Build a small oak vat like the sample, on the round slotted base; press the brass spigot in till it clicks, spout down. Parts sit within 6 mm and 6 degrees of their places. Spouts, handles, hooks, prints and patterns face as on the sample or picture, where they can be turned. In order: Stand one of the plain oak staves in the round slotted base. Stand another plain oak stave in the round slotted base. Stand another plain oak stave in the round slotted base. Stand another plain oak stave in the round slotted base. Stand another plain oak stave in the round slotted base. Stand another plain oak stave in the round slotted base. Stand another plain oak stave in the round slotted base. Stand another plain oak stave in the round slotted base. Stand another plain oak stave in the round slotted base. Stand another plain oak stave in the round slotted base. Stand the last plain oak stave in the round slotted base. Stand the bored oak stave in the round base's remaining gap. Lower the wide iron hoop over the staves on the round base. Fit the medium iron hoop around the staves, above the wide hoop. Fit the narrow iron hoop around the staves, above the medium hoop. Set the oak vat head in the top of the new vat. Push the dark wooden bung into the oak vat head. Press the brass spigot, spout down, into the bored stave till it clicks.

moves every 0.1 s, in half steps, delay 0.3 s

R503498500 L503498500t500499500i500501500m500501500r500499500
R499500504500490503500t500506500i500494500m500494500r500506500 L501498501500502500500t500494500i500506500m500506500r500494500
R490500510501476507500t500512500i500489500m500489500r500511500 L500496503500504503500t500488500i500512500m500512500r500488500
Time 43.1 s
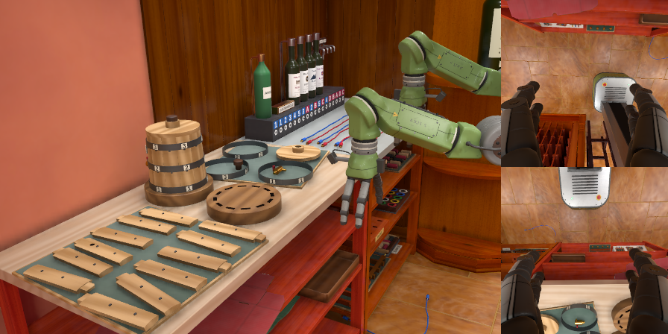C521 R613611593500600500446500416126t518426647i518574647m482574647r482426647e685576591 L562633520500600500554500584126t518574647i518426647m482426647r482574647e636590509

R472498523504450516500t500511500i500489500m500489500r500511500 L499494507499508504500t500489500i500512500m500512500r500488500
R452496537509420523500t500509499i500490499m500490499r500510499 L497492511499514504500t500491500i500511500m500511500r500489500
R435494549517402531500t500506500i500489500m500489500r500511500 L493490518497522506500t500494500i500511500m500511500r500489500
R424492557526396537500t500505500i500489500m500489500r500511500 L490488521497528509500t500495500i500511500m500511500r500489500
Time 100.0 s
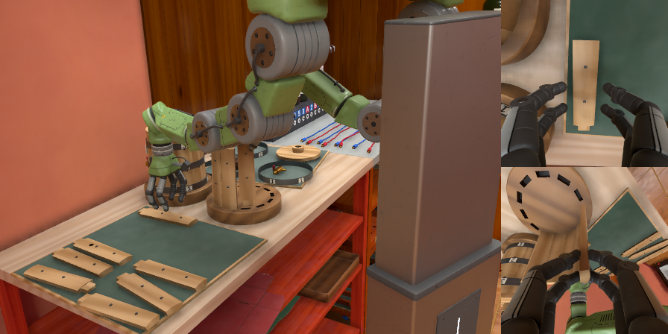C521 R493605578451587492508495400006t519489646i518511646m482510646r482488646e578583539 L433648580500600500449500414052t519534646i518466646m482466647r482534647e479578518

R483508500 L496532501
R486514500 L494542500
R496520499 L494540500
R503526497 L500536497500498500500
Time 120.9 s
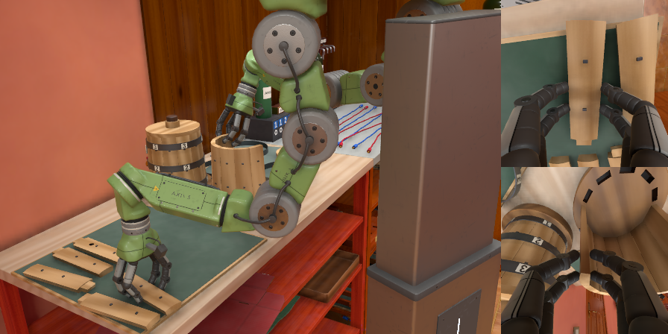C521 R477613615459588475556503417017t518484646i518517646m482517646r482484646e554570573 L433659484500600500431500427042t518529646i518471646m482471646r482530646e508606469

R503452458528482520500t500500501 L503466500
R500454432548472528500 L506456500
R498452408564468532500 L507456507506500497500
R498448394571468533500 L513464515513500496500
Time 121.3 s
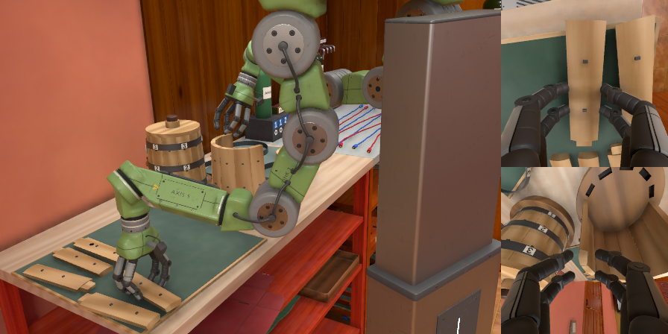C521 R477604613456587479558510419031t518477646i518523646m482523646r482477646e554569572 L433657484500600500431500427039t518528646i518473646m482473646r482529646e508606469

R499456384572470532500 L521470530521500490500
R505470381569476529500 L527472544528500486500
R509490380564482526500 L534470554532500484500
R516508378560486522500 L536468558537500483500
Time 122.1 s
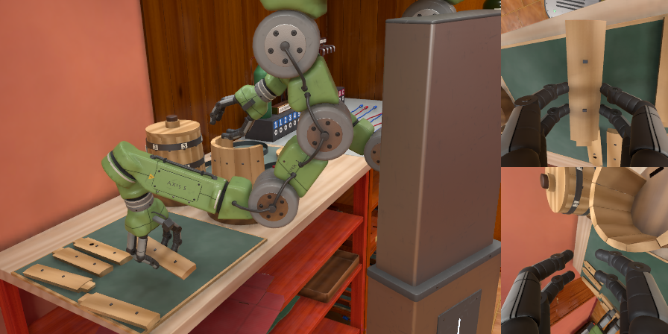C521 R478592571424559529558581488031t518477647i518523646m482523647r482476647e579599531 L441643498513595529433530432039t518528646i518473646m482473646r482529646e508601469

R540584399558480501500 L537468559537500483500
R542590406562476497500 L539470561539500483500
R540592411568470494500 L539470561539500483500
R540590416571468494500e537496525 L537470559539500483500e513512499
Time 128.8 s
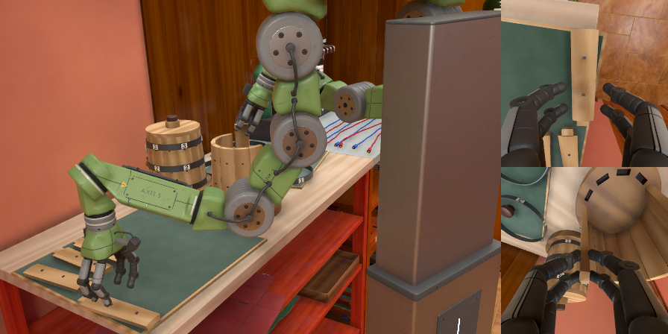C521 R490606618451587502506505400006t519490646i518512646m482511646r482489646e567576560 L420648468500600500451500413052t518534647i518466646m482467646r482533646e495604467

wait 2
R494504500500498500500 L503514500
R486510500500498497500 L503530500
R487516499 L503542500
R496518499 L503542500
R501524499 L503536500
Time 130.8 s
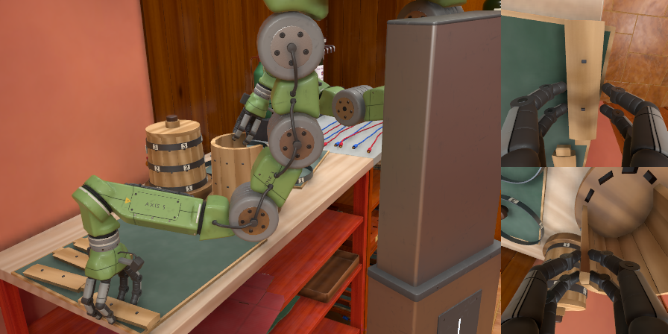C521 R488613618451587502507506400006t518490646i518512646m482511646r482489646e566578560 L420659468500600500451500413049t518531646i518466647m482467647r482532646e496607467

R501494499t500495499i500504499m500505499r500495499 Lt500491498i500514497m500514497r500486497
R503480497t500489500i500510499m500511499r500489499 Lt500481493i500528491m500528491r500472490
R503464497t500491501i500509500m500510500r500491500 L503498497t500473489i500539484m500539484r500462483
R503452494503496503500m500506500 L504490499i500537485m500537485
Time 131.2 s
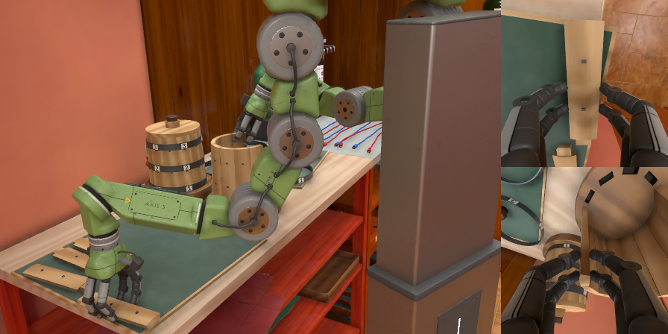C521 R488614618451587502507506400011t518487646i518515647m482514647r482486647e566579560 L420659468500600500451500413044t518528647i518469647m482469647r482530647e496607467

R504450487507490504500t500498501i500502501 L503478500t500475490i500536485m500536485r500464484
R507452467523476508500 L503462503t500476491i500535486m500535486r500465486
R507454445538462512500 L504450507503500500500r500466486
R508452418551450514500 L514454523510504496500
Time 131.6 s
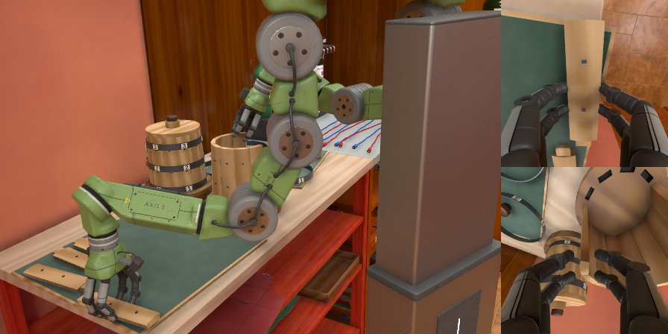C521 R488608618451587502508507401030t518478646i518523646m482523646r482477646e566577560 L420659468500600500451500413039t518526646i518471646m482471646r482527646e497607467

R506448400559444514500 L521464541518506490500
R504454388564446512500 L530470563525510486500
R498466383562452511500 L536468580534514483500
R492488380562460508500 L540468590537516483500
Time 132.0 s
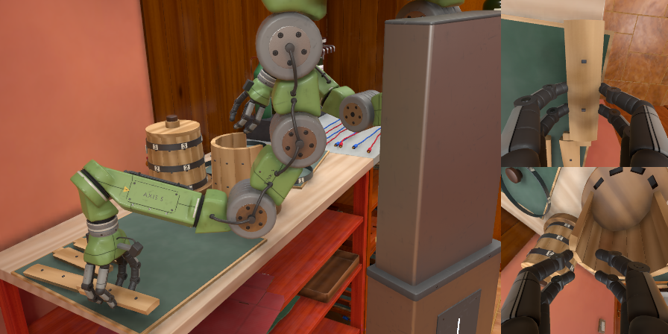C521 R488598608443582510530531410031t518477647i518524647m482524646r482476646e571582551 L421651471501600503451503413039t518526646i518471646m482471646r482527646e496605468

R489506380562466508500 L542466594539516483500
R489530380564472507500 L543466596539514483500
R488546381564476504500 L543466596541514484500
R487564388566478501500 L542466594541514484500
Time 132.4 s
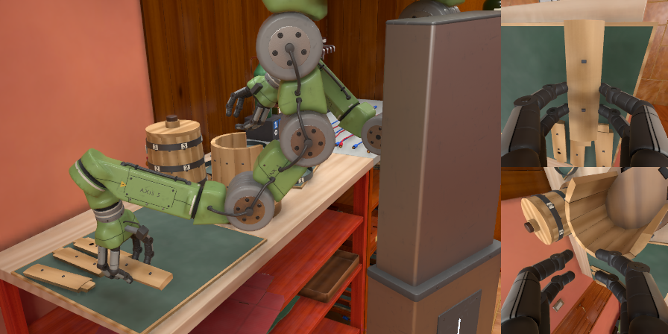C521 R487591585432570523551568447031t518477647i518524647m482524646r482476646e581592534 L428644486512597523445526421039t518526646i518471646m482471646r482527646e495601468

R488576398569478501500 L542466594542514486500
R492588405572476501500 L543466596544512487500
R494594412575474498500 L543468596544512487500
R498596417578474498500 L543468596544510487500
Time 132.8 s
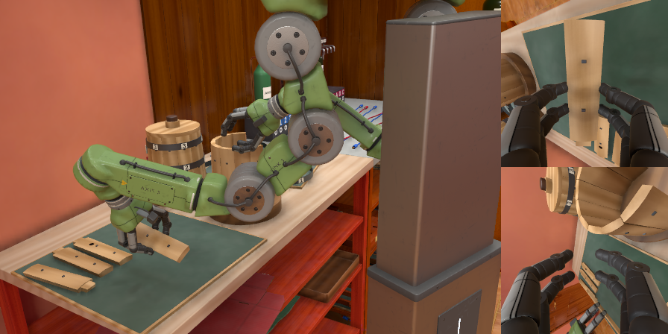C521 R484599561425554539555583492031t518477647i518524647m482524646r482476646e598601523 L436637506526585545442551437039t518526646i518471646m482471646r482527646e496597469

R499592421579474499500 L542468594545510488500
R501580425574476500500e509512511 L539470589542508491500e510482507
R500564432565482500500e486516509 L537472582538506493500
R488538458544490501500 L530480561528504494500
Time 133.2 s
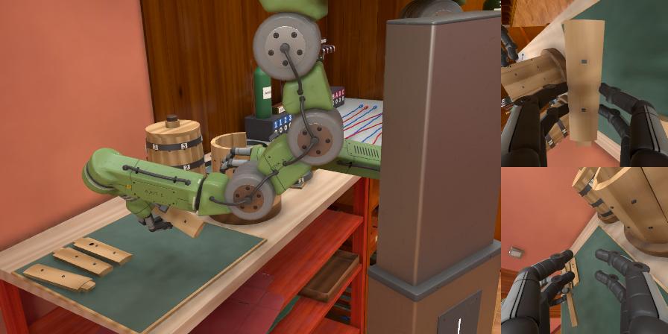C521 R482617543418531548553572544031t518477647i518524647m482524646r482476646e609606525 L445630526538566565443572460039t518526646i518471646m482471646r482527646e497597471

R479520485523496500500 L520488539521502496500
R476502504508498500500 L507490518
R480502509
R490500507 L503498500
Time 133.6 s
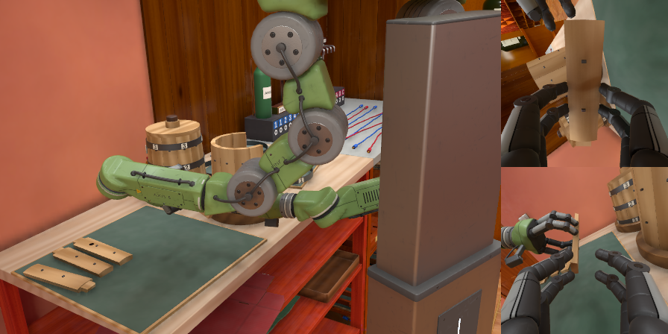C521 R481630530412510546546544577031t518477647i518524647m482524646r482476646e607609527 L452625543545546577445582483039t518526646i518471646m482471646r482527646e498596473

hold
hold
R503498500
hold
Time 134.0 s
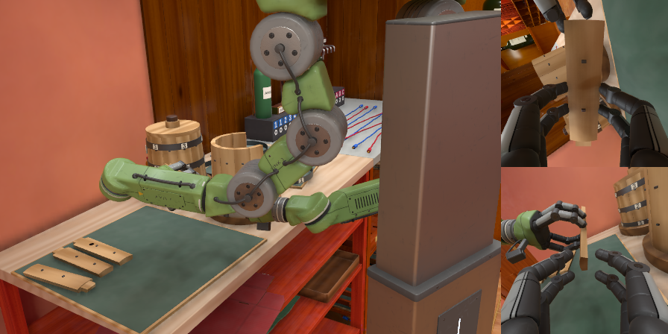C521 R476631531412508546545541579031t518477647i518524647m482524646r482476646e604610525 L453624545545542579446583487039t518526646i518471646m482471646r482527646e498597473

hold
hold
R501498499
hold
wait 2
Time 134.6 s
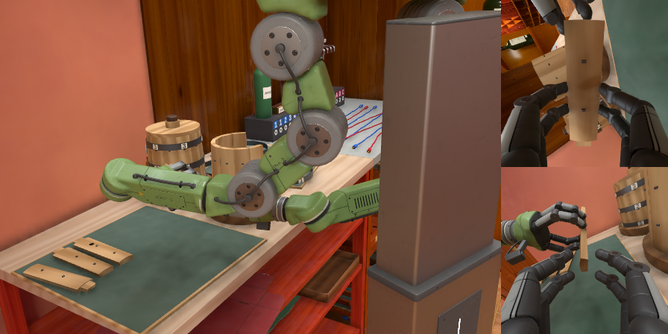C521 R476631531412509546545541579031t518477647i518524647m482524646r482476646e604610525 L453624545545542579446583487039t518526646i518471646m482471646r482527646e498597473

R493498504t500505500i500494500m500496501r500504501
R485498510499498499500
R475500514t500506500i500494500m500496500r500505500
R473502516t500505500i500494500m500494500r500506500
R480500511t500505500i500494500m500494500r500506500
R490500507t500505500i500494500m500495500r500506500
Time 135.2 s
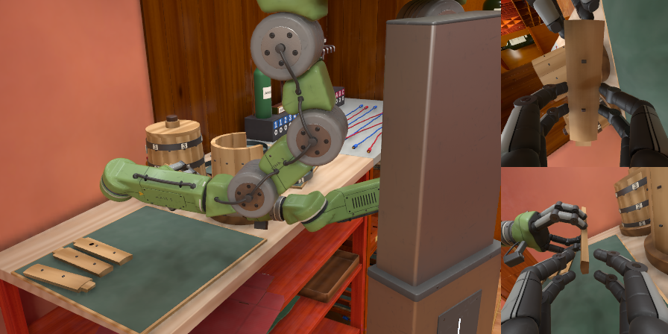C521 R474631532411509545545542579024t518480647i518520647m482521647r482479647e602610525 L453624545545542579446583487039t518526646i518471646m482471646r482527646e498597473

Rt500505500i500494500m500494500r500506500
Rt500503500i500497500m500494500r500506500
Rt500500499i500499499m500494499r500502499
Rt500507497i500490496m500492497r500509496
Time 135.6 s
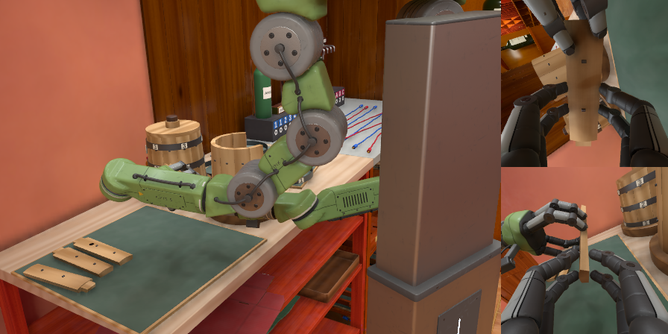C521 R470631534411509545545542579011t519486647i518514647m482515647r482485647e599610524 L453624545545542579446583487039t518526646i518471646m482471646r482527646e498597473

Rt500517492i500476488m500479489r500523488
Rt500525487i500465479m500468480r500534479
R501498499t500526486i500463477m500465478r500536477
hold
Rm500466479r500535478 Lt500482494i500527491m500527491r500474491
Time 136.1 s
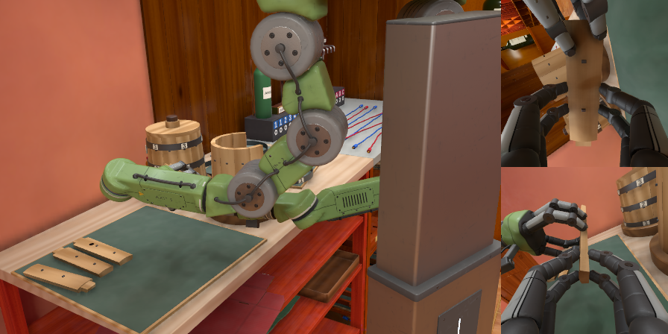C521 R470631534411509545545542579007t519489646i518511647m482511647r482488647e599610524 L453624545545542579446583487039t518526646i518471646m482471646r482527646e498597473

Lt500494498i500510498m500509498r500491498
R503496500 L504496499t500501500i500499500m500499500r500501500
L499492493t500501500i500499500m500499500
R504496501499500499500 L494492486t500501500i500498500m500498500r500501500
R509490508490502501500 L487490476t500501500i500498500m500498500r500501500
R517478517479506504500 L480488469496500501500t500505500i500497500m500496500r500504500
R527448527466516512500 L472494469489498503500
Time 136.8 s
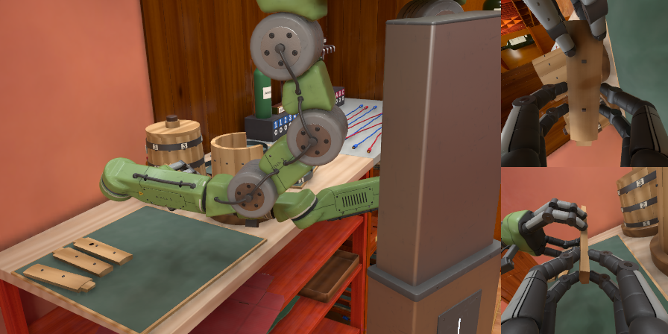C521 R470631534411509545545542579006t519489646i518511647m482511646r482489646e599610524 L453623545545542579446583487044t519529646i518469646m482469646r482530646e498597473

R537420534453526516500 L462506471482496504500i500499500m500498500
R547400538446534520500 L445514468472496506500
R551392539444540523500 L430520462465494507500
R550390544442544524500 L422522457460492509500
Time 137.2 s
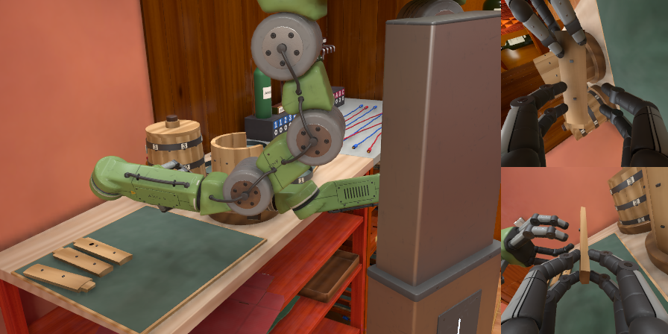C521 R472626538413513548547553570006t519489646i518511647m482511646r482489646e602609524 L448622539544545578446582484051t519532646i518466646m482466646r482533646e495595472

R550396549441548526500 L421524455460490509500
R551406559438552526500 L421524455460488512500
R553418569434554524500 L422524457460488512500
R550436583431554524500 L422524457460488514500
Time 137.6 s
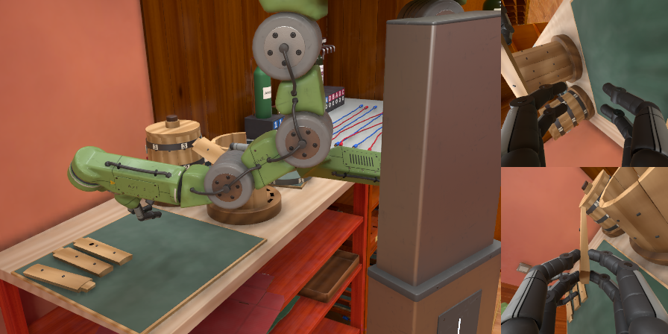C521 R482606546425523562550581530006t519490646i518511647m482511646r482489646e603607525 L434627532539563568444574464052t519534646i518466646m482466646r482534646e485591474

R547452592429554526500 L421524458460488514500
R542474603429554526500 L421524458460486514500
R537494610429552526500 L421524458462486516500
R530516614428548527500 L423526458462486516500
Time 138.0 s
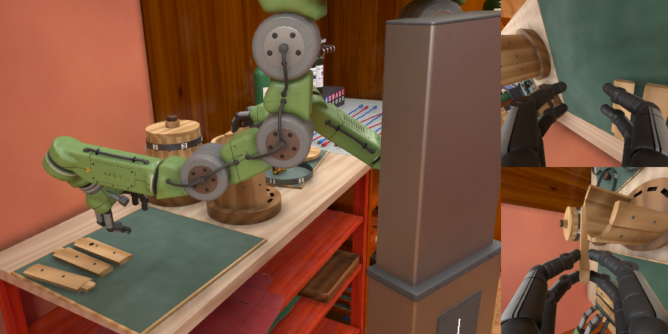C521 R492590561443543570535590474006t519490646i518511647m482511646r482489646e593603523 L417632522529581551443557441052t519534646i518466646m482466646r482534646e474587476

R525532614428544527500 L423526458463486517500
R519546614429542526500 L422526459463486520500
R516552612432540523500 L426524461465486519500
R513550603439538519500 L436522465469486517500
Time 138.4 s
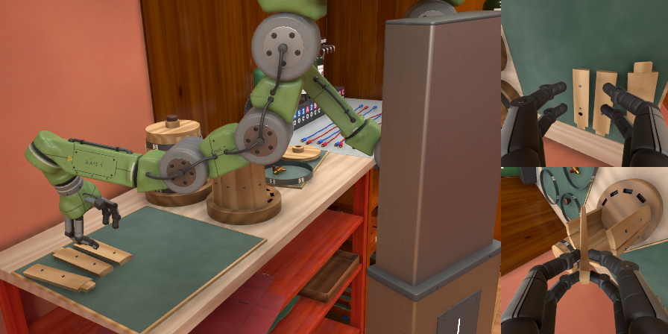C521 R499589582457568559501566425006t519490646i518511647m482511646r482489646e582598528 L400638513518594529445534424052t519534646i518466646m482466646r482534646e464584478

R509544588449536514500 L449518472476490516500
R502530561465528510500m500466478r500534479 L469516483485494513500
R495518537480516503500 L487516490
R489508517493508501500 L499514496497498503500
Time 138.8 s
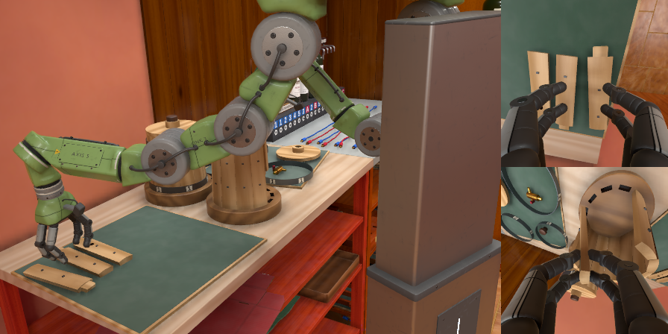C521 R502600605458584534469522407006t519490646i518511647m482511646r482489646e576592542 L384644504506600507451509414052t519534646i518466646m482466646r482534646e456580481

R487504507 L500508497
R493502501 L503504500
hold
hold
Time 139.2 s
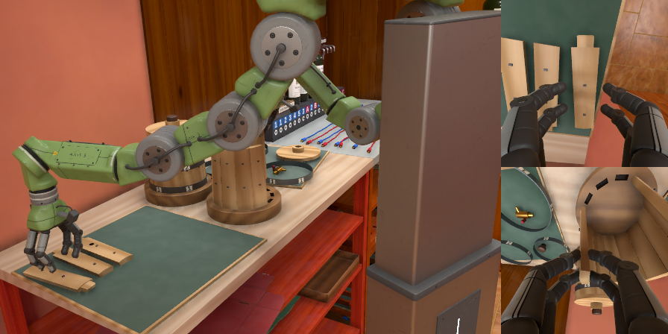C521 R501605614459588524456504410006t519489646i518511647m482511646r482489646e573588549 L379647501501600500453501412052t519534646i518466646m482466646r482534646e454579482

hold
hold
hold
R501498499 L504496499
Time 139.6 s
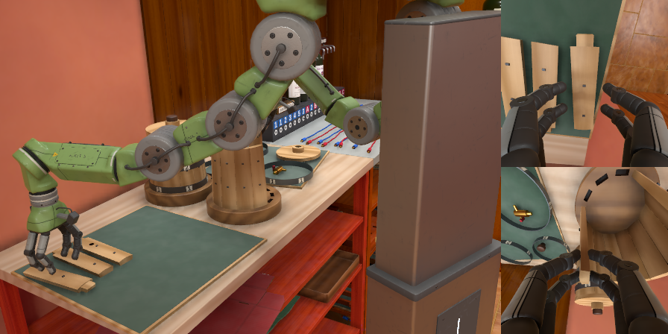C521 R500606615459588525455504411006t519489646i518511647m482511646r482489646e572588550 L379648501501600500453500412052t519534646i518466646m482466646r482534646e454579483

hold
hold
hold
R497502503499498499500 L500512500
R489508506497496497500 L497528503
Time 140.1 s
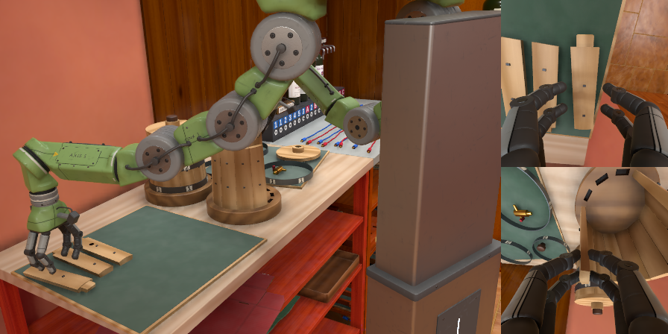C521 R499606615459588525455505411006t519489646i518511647m482511646r482489646e572588550 L379648501500600500453500412052t519534646i518466646m482466646r482534646e454579483

R490516504497496497500 L496540501
R499522501 L496540504500498503500
R503526500 L499534501
R504526499 L503524500
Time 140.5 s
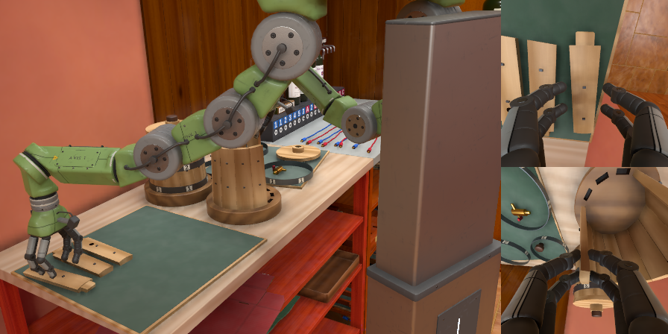C521 R498607615460589523457504410006t519489646i518511647m482511646r482489646e571587551 L378652502501600500453500412052t519534646i518466646m482466646r482534646e453579483

R506530497 L506512497
R506534500
R504526501 L503500500500500500500
hold
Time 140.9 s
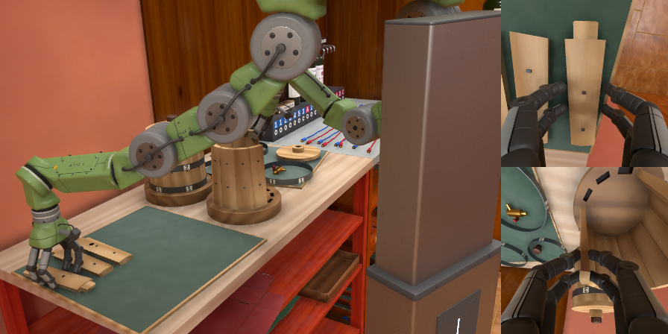C521 R497611615460589523457504410006t519490646i518511647m482511646r482489646e571588551 L378659502500600500454500411052t519534646i518466646m482466646r482534646e451578484

R503516500
hold
Ri501463477m501466479r501534480
hold
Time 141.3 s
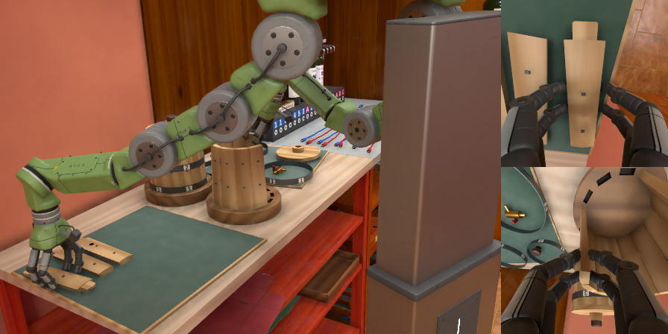C521 R498613616459588523457504410006t519490646i518511647m482511646r482489646e572590550 L378659502500600500454500411052t519534646i518466646m482466646r482534646e451577484

L501500504
hold
Li500499500
L501500501
hold
Li500499501
Rt499515493i500476488m500478489r501522490 Lt500496500i500504500m500504500r500496500
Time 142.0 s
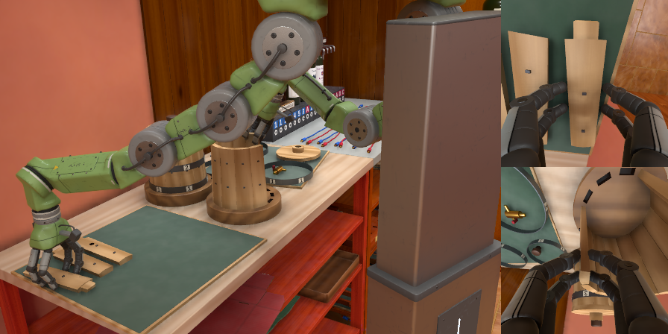C521 R498613616459588523457504410006t519490646i518511647m482511646r482489646e571590550 L378659502500600500454500411052t519534646i518466646m482465646r482534646e450577484

R503514500t500503499i500495499m500496499r500504499 Li500505500m500505500r500495500
R503510500t500499500i500501500m500501500r500499500 Lt500496500
R503508500t500499500i500501500m500501500r500499500 Lt500496500i500505500m500505500r500495500
R503506500500500500500t500498500i500501500m500501500r500499500 L501498499t500501500i500505500m500501500
R501500499t500498500i500502500m500502500r500498500 L501498499t500501500m500499500r500495500
R504492496t500492500i500508500m500507500r500493500e499504501 Lt500496499i500505499m500505499
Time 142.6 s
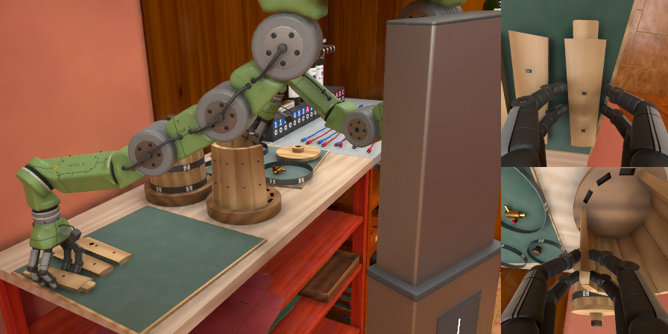C521 R498613616459588523457504410009t519488646i518513647m482512646r482487647e571589550 L378659502500600500454500411047t519530646i518468646m482469646r482531646e450577484

R510478493t500490500i500511499m500510500r500489500e500500503 Lt500485497i500520495m500520495r500481495
R515464490499502501500i500508499r500492500e500494503 L504494499t500476492i500533488m500534488r500468488
R517454483494504503500 L504482499t500473490i500538484m500537484r500462483
R513452470484514504500i500501500 L506464500501502501500r500463484
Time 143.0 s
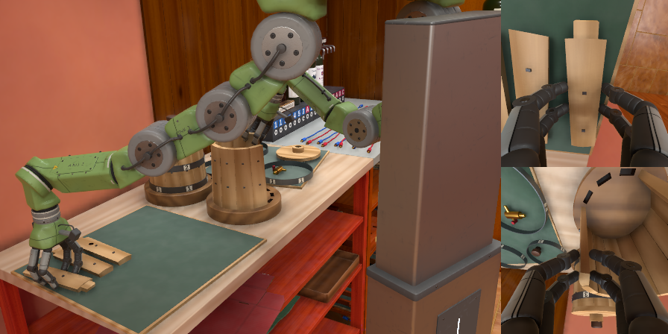C521 R498613616460589523457504410015t519484646i518516647m482515646r482485647e572590550 L377659503500600500454500411046t519530646i518469647m482469646r482530647e450577484

R501456448466530509500 L513448501503506503500r500464484
R488454429448546513500 L523436506506518506500i500536485m500536485
R478452414435558512500 L541430510511536511500
R473448408429564506500 L562426514517554520500
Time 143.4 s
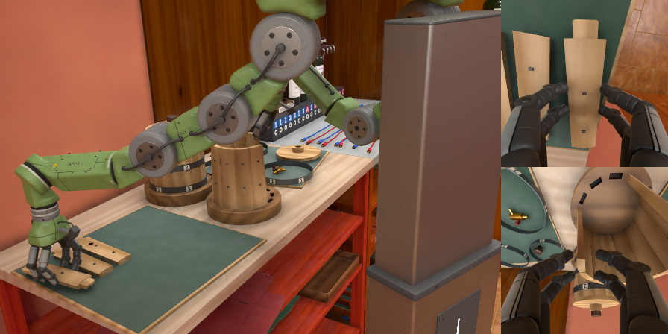C521 R500605612459589521453499412031t519476646i518524646m482524647r482477647e572588550 L377656502500600500454500411041t519527646i518471646m482472646r482527646e451578483

R464450408425566499500 L579418516519568527500
R453454414424566492500 L586410521517576534500
R437462421424566486500 L589408523516578538500e595546475
R425470426423566478500 L588410525513578541500
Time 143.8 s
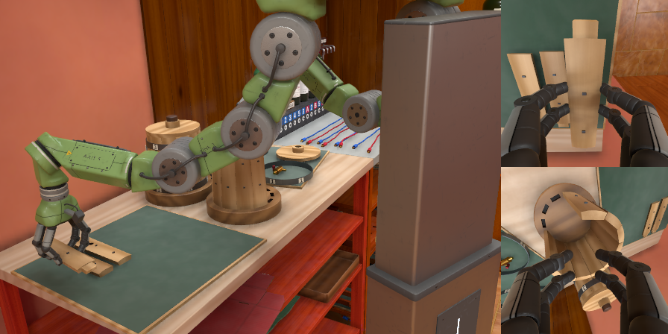C521 R495596595456590500426464443031t519476646i518524646m482524647r482477647e571578548 L384643505492599509435501424040t519527646i518471646m482472646r482527646e464587480

R415480430425562471500 L585410525509576545500
R408486431425560465500 L585410525506574548500
R405494431425558462500 L586410523505570552500
R406498427425554457500 L586410521502566555500
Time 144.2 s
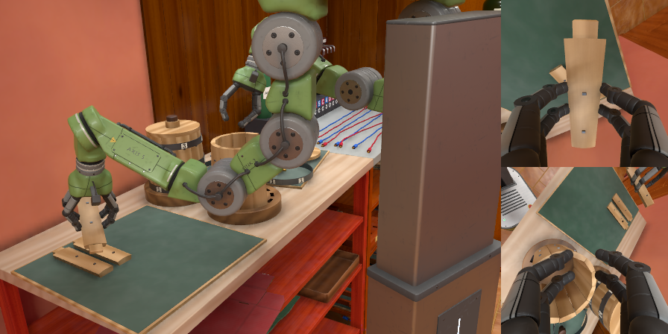C521 R483588578459587473409459505031t519476646i518524646m482524647r482477647e564563550 L402624509475593527407485467040t519527646i518471646m482472646r482527646e485597475

R410502423426550452500 L584414521498562557500
R415504421429546450500 L574424519496552552500
R422506420433540445500 L552446515499538538500
R433504428442532451500 L533468510499522524500
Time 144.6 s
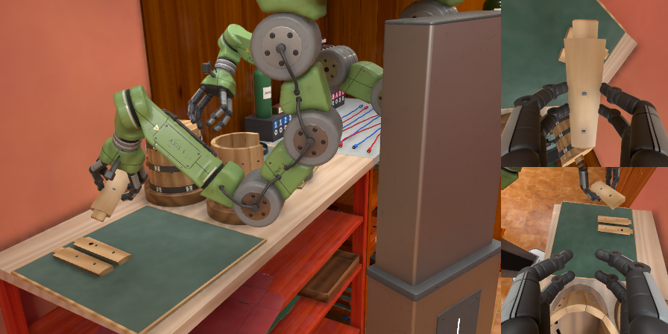C521 R464586563466576444415501553031t519476646i518524646m482524647r482477647e549550555 L418606515461580545414451512040t519527646i518471646m482472646r482527646e503602471

R452500447459522462500 L516486504499510510500
R473500468476514476500 L507494501500504503500
R491498486
R503498494496502499500
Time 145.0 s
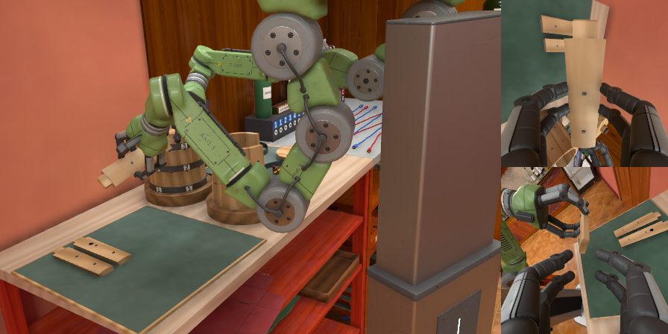C521 R448587546473556422443556560031t519476646i518524646m482524647r482477647e533545558 L429594518453569555438430535040t519527646i518471646m482472646r482527646e512604468

hold
hold
hold
R499502490501500499500t500504500i500496500m500496500r500505500e499510496
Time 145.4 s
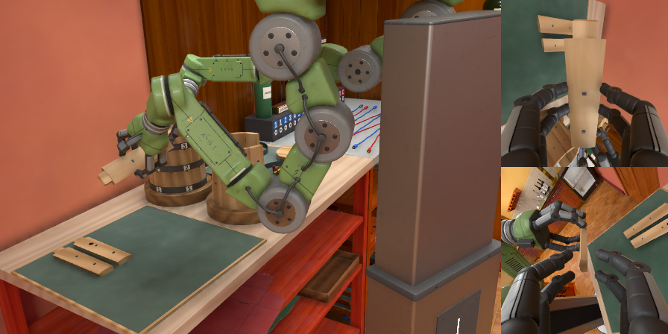C521 R444586542474550417453568556031t519476646i518524646m482524647r482477647e529544559 L429593518453568556439429536040t519527646i518471646m482472646r482527646e513604468

R496504482t500505500i500495500m500495500e496518490
R496510473501500499500m500495500r500505500
R496512470t500505500i500495500m500495500r500505500
R498510476t500505500i500495500m500495500r500505500
